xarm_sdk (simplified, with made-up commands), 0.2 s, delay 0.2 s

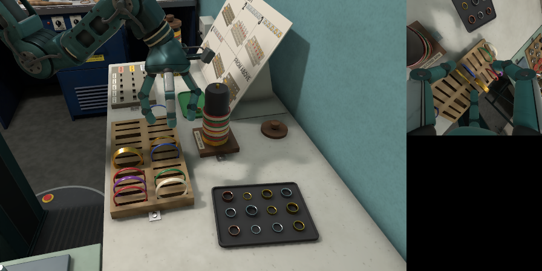R 514 -190 952, 2 -49 -87, -85 -47 25, 80, tips 0 -48 153, 42 24 153, -42 24 153. Base. Camera 536 -700 1325, 7 76 -64, 100 -8 1
arm.set_servo_cartesian([513.9, -190.4, 952.0, 164.2, -25.3, -53.8])
arm.set_gripper_position(460)
arm.move_thumb(0.0, -48.3, 152.7)
arm.move_index(41.7, 24.1, 152.7)
arm.move_middle(-41.9, 24.2, 152.7)
base.move(0.0, 0.0, 0.0)

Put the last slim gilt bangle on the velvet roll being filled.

arm.set_servo_cartesian([496.3, -189.3, 897.6, 144.3, -38.4, -37.4])
arm.set_gripper_position(461)
arm.move_thumb(0.0, -47.5, 152.8)
arm.move_index(41.3, 24.0, 152.8)
arm.move_middle(-42.1, 24.1, 152.3)
